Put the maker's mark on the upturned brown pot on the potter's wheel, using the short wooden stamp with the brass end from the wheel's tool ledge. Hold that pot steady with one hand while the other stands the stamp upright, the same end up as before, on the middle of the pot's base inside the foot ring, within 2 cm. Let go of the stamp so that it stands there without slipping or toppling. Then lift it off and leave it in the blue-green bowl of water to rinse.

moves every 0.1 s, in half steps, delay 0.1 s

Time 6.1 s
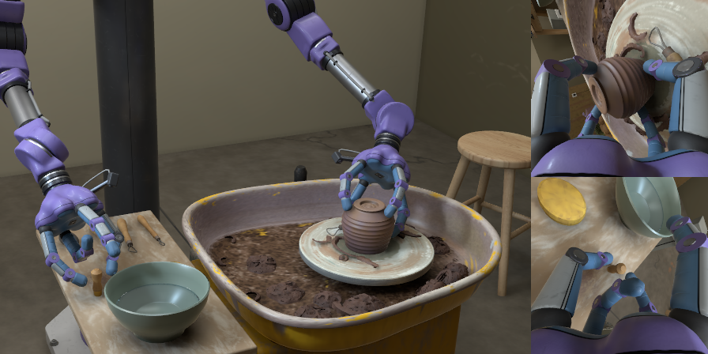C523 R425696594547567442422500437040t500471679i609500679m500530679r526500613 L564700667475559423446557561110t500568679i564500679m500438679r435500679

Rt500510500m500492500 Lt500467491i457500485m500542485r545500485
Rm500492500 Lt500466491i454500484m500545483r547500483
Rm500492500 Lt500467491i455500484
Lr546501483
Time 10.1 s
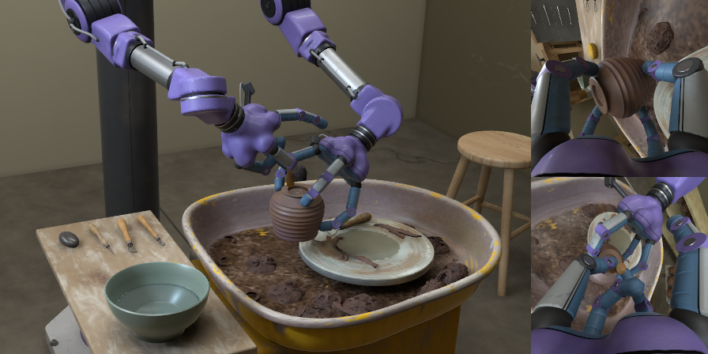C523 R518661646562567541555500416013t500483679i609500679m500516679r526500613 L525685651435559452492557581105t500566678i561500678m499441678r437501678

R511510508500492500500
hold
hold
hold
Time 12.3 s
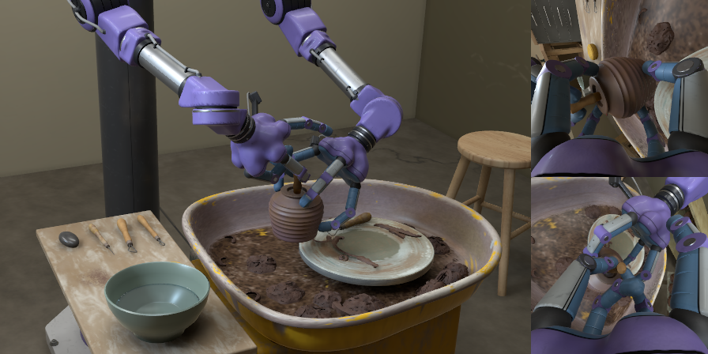C523 R521666647560567544559500419013t500483679i609500679m501515679r526500613 L525685650435559452492557582105t500566678i561501678m499441678r437501678

Rt500490498m500508500
Rt500491500m500508500
Rt500496501m499508500
Rt500499502
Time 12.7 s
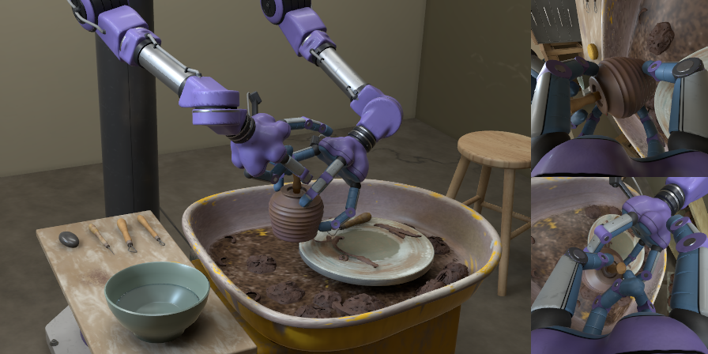C523 R521666647560567544559500419034t500471677i609500679m501524679r526500613 L525685650435559452492557582105t500566678i561501678m500441678r438500678

hold
Rt500501500
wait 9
Lt499466490i458503485m500542484r549501481
hold
hold
Rt500511501m500492500
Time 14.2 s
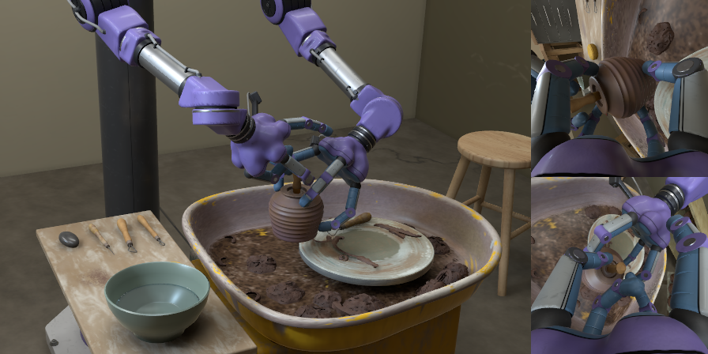C523 R521666647560567544559500419040t500470679i609500679m500530679r526500613 L525685650435559452492557582105t500566678i561501678m500441678r438500678

hold
Rt500510500m500492500
Rm500492500
Rm500492499
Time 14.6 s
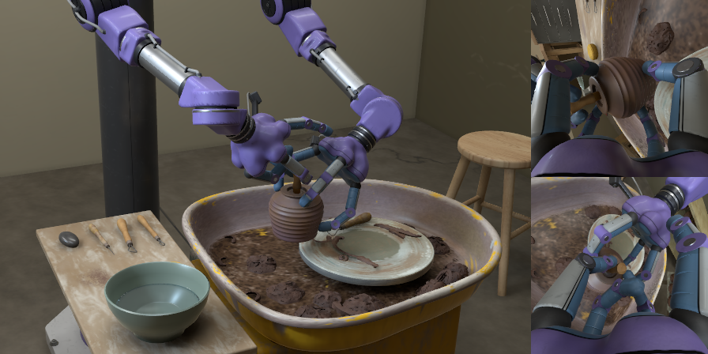C523 R521666647560567544559500419021t500481679i609500679m500522680r526500613 L525685650435559452492557582105t500566678i561501678m500441678r438500678

Rm500494499
hold
Rt500502499m500495499
Rm500494498
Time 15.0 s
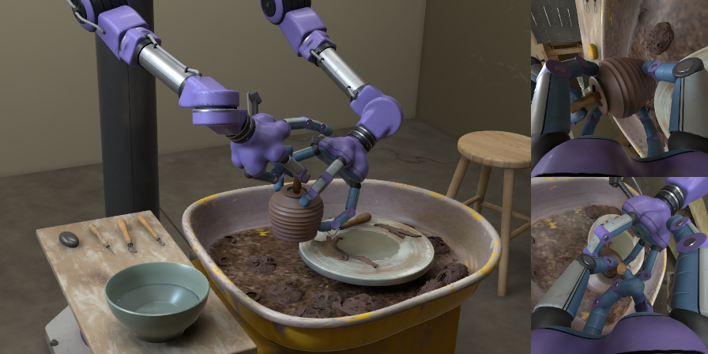C523 R521666647560567544559500419016t500482680i609500679m500517679r526500613 L525685650435559452492557582105t500566678i561501678m500441678r438500678

Rt500504498m500492498
Rt500504497m499492497
Rt500505497m499492496
R499496502t500506496m499493495
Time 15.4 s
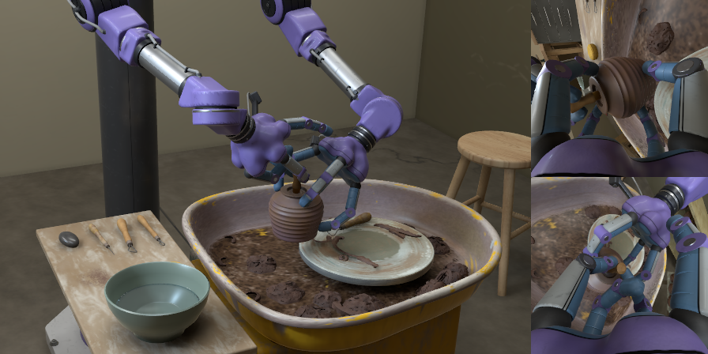C523 R521666647560567544559500419014t500482679i609500679m500515680r526500613 L525685650435559452492557582105t500566678i561501678m500441678r438500678

R499480502
R497462498500502500500
R479454485499510502500
R457458474500520503500 Lt499466490i459503486
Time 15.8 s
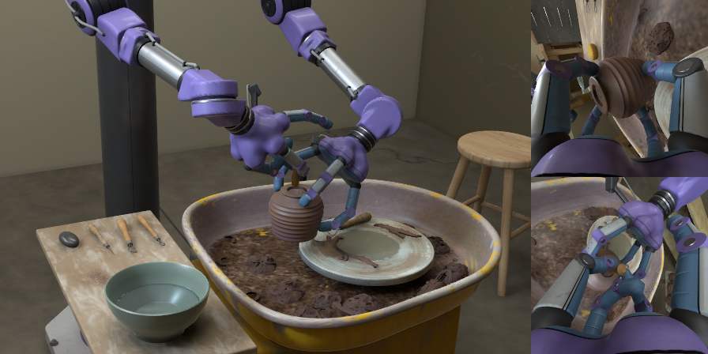C523 R520660647561567543558500418013t500483678i609500679m499515679r526500613 L525685650435559452492557582105t500566678i561501678m500441678r438500678

R441472462502528504500
R434484454501534506500 L503498502
R433494446501536506500 L514498508500494500500
R436496442502536504500 L529500514500486500500
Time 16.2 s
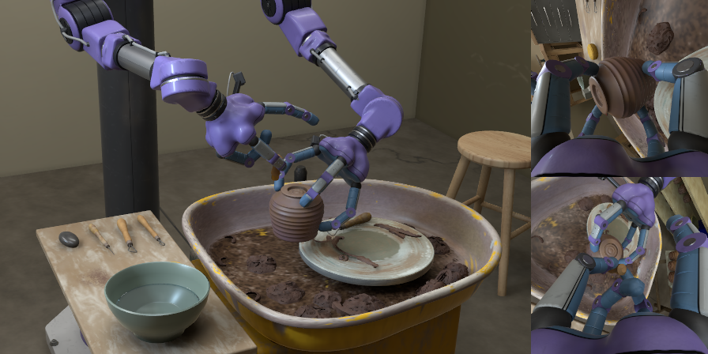C523 R510655639565569531542502409013t500483678i609500679m499516679r526500613 L525685651435559452492557582105t500566678i561501678m500441678r438500678

R441498439504536505500 L545502523500476500500
R445498437502536507500 L559502528500470500500t499465490r550502480
R449500435501536506500 L565504533499468502500
R452502430499536504500 L571504532497466500500
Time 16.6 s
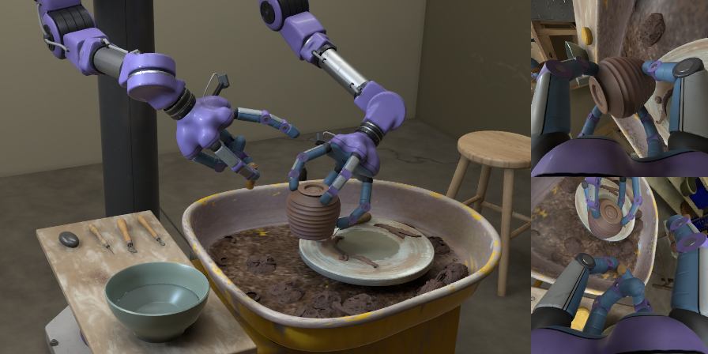C523 R496654624568572513513505401013t500483678i609500679m499516679r526500613 L535686655445559442478557579105t500566678i562501679m500441678r438500678

R452502430500536507500 L569502534498464499500
R452500430500538507500 L569502534500464500500
R452500430501538506500 L569504534499464502500
R454504431501538506500 L566508532497466500500
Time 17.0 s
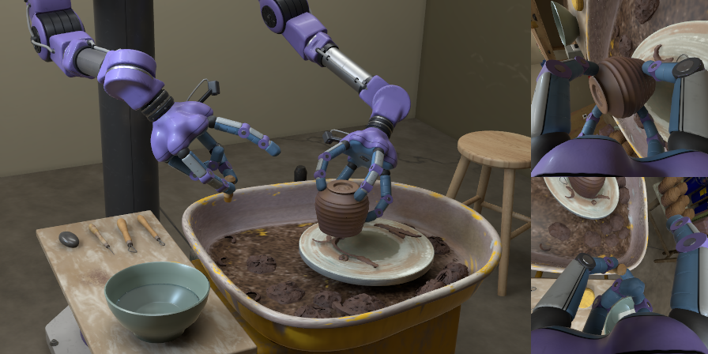C523 R486655608566575495486506401013t500483678i609500679m499516679r526500613 L551686662461559430458557571105t500566678i562501679m500441678r438500678

R454502431498538506500 L559520528498472499500
R454502431498536506500 L549534521500478500500
R454502431500536507500 L532546514500488500500
R454502431500538507500 L514548508
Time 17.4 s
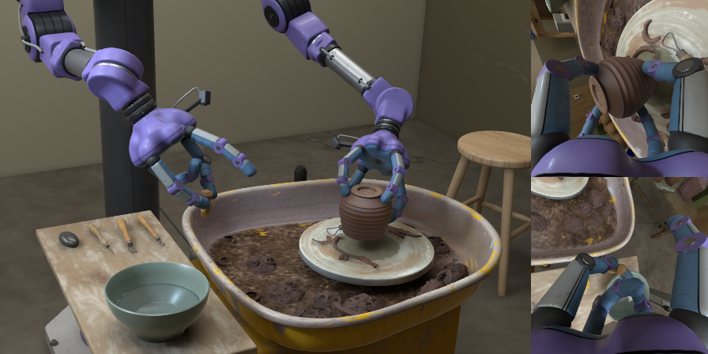C523 R476655593560577479460505408013t500483678i609500679m499516679r526500613 L563692667474559424446557562105t500566678i562501679m500441678r438500678

R455502430500538507500 L504538501
R453502428500538507500 L502526501
R454510431500536507500 L500512500
R458518436500536507500
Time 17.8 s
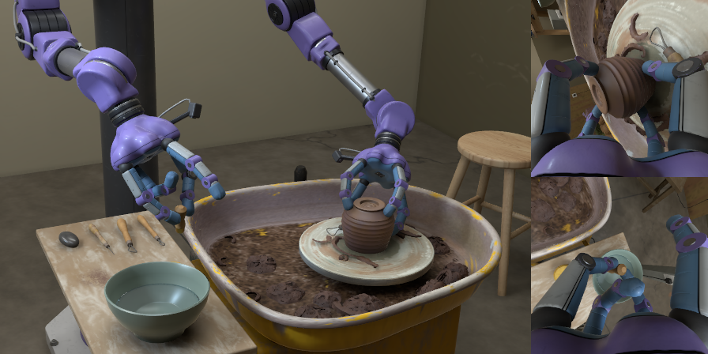C523 R467656579550580466439504421013t500483678i609500679m499516679r526500613 L564699667475559423446557561105t500566678i562501679m500441678r438500678

R466534445499536504500
R473548455499534504500
R483556475500528507500
R494550488498524506500
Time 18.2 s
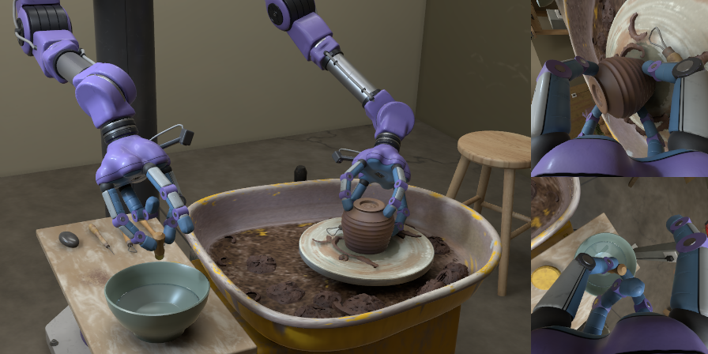C523 R458664566535582455420502440013t500483678i609500679m499516679r526500613 L564700667475559423446557562105t500566678i562501679m500441678r438500678

R500542500499518504500
R502530501499514502500
R502516501499508502500 Lt499465490i460503486m499541484
hold
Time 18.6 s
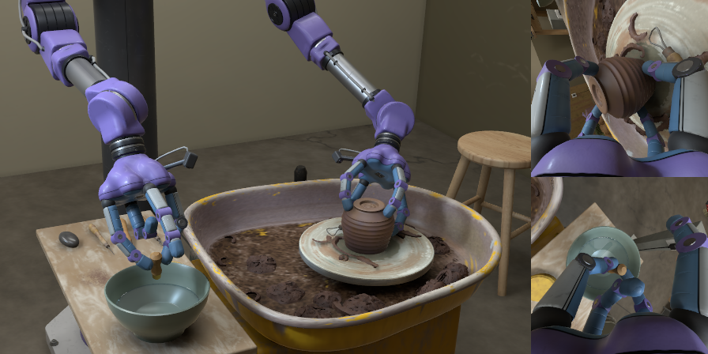C523 R458672565528583451413500451013t500483678i609500679m499516679r526500613 L564700667475559423446557562105t500566678i562501679m500441678r438500678

hold
hold
L500498500
Lt499465490r550503479
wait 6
R500518500 L500500500t499475494i471502492m499530491r537503488
R500536500 Lt500493499i491501499m500509498r511501498
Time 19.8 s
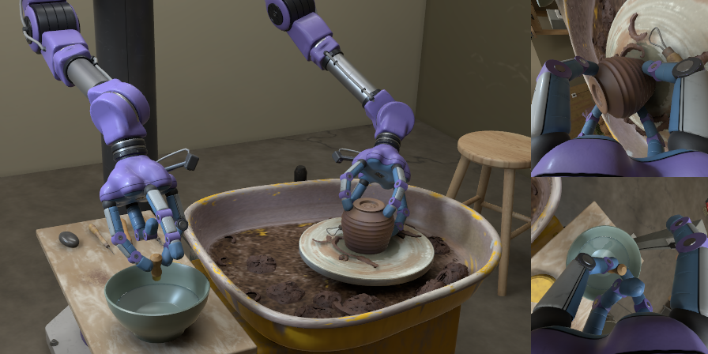C523 R458673565527583451413499451013t500483678i609500679m499516679r526500613 L564700667475559423446557562105t500566678i562501679m500441678r438500678

R500548500 Lt500501500i501500500m500499500r499500500
R500552500 Lt500503500i503500500m500497500r497500500
R500554500 Lt500504500i506500500m500494500r494500500
R500550500 Lt500507500i510499500m500487500r491500500
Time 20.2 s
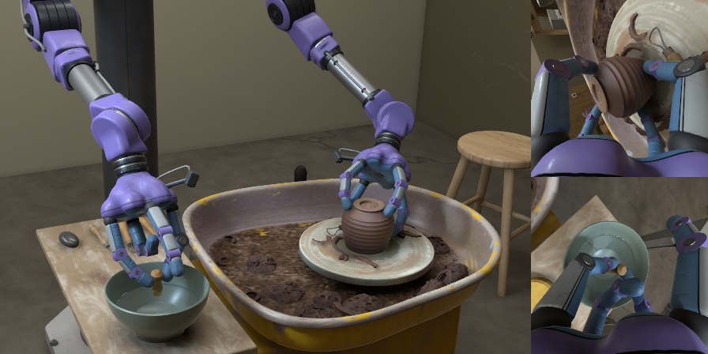C523 R458682565527583451413500451013t500483678i609500679m499516679r526500613 L564699667475559423446557562110t500569679i564501679m500439678r436500678

R500540500 Li507499500m500489500
R499530502 Lt500501500m500494500r496500500
R499516502 Lt500498500
hold
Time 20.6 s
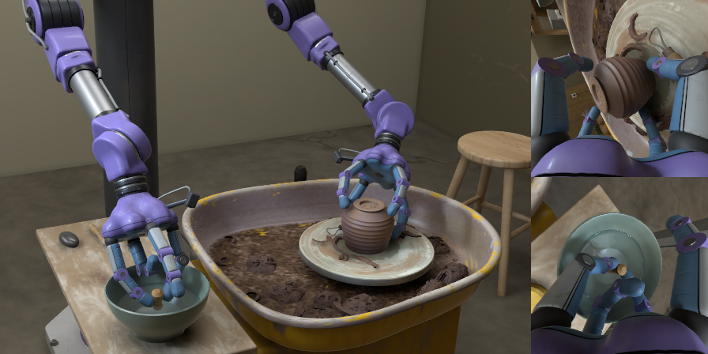C523 R458690565527583451413499451013t500483678i609500679m499516679r526500613 L564700667475559423446557562127t500575679i572500679m500428679r428500678

hold
hold
Rt500490500m500508501
Rt500490498
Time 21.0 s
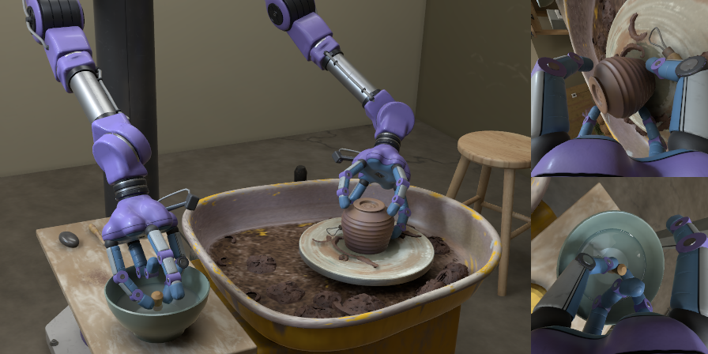C523 R458691565527583451413499451013t500483678i609500679m499516679r526500613 L564700667475559423446557562125t500573679i572500679m500428678r428500678

Rt500490498m500508500
Rt500490501m500508500
Rt500494502m500508500
Rt500497502m501508500
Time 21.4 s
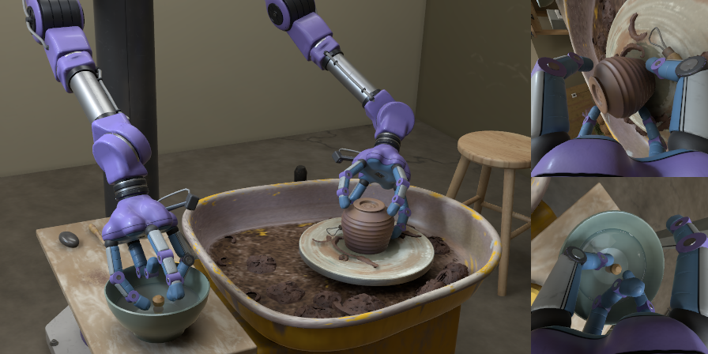C523 R458691565527583451413499451034t500470676i609500679m499524679r526500613 L564700667475559423446557562125t500573679i572500679m500428678r428500678

Rt500500501
hold
hold
Rm500501500
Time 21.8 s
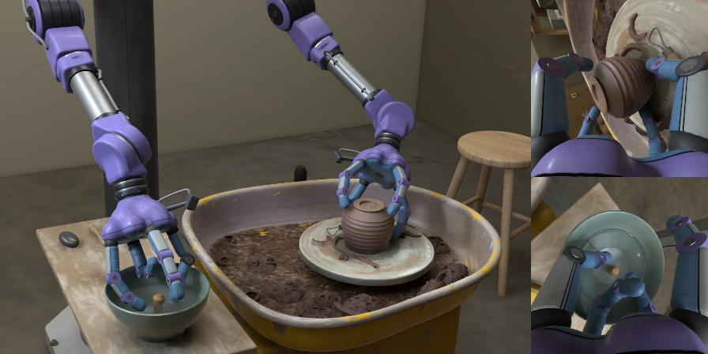C523 R458691565527583451413499451044t500467678i609500679m500531679r526500613 L564700667475559423446557562125t500573679i572500679m500428678r428500678

hold
hold
R500498500 L500498503
R500484500 L503490510
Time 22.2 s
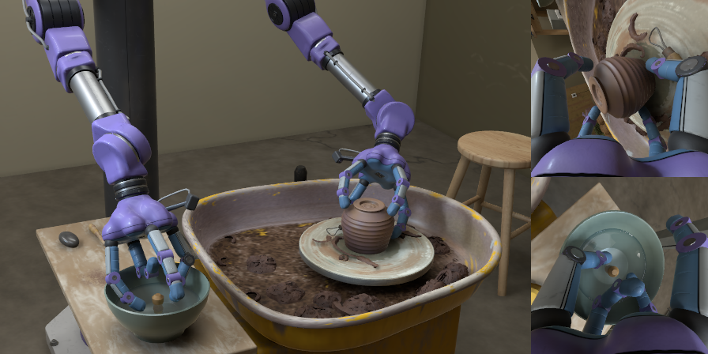C523 R458691565527583451413499451045t500468678i609500679m500532679r526500613 L564700667475559423446557562125t500573679i572500679m500428678r428500678

R500464500 L507482520
R500442500 L511466533
R499426502 L514454542
R492418514 L518446550
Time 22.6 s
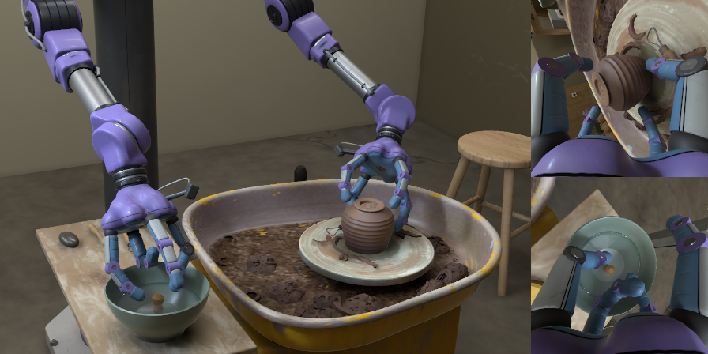C523 R458684565527583451413499451045t500468678i609500679m500532679r526500613 L565696671475559423446557562125t500573679i572500679m500428678r428500678

R485418527 L518442553
R478430541 L515444551
R476444547 L514450545
R476460547 L511458538
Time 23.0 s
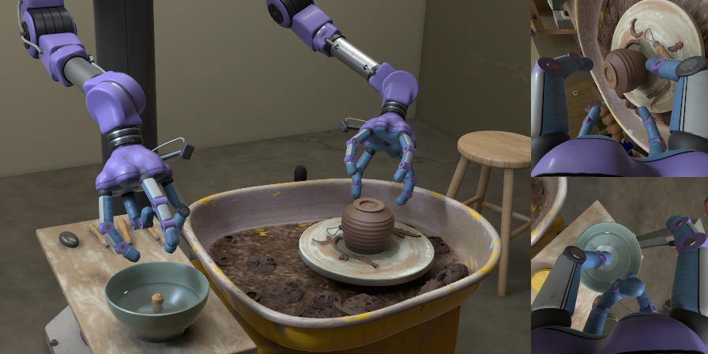C523 R456669569528582450413500451045t500468678i609500679m500532679r526500613 L568685681475560424446557562125t500573679i572500679m500428678r428500678

R479468539 L511464533
R483476530 L509472524
R489482522 L507480518
R493492512 L503490510
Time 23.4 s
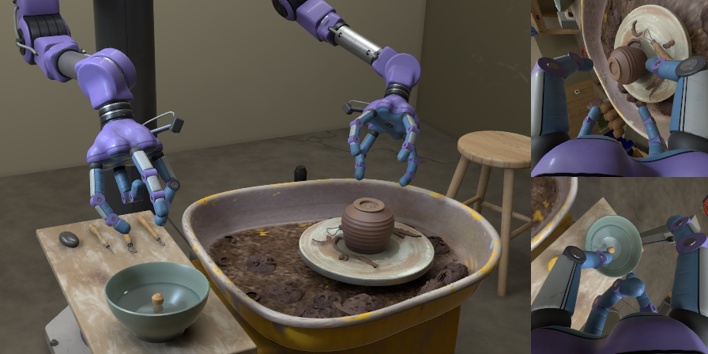C523 R450660579528582450413500451045t500468678i609500679m500532679r526500613 L571676689475559423446557562125t500573679i572500679m500428678r428500678

hold
hold
hold
hold
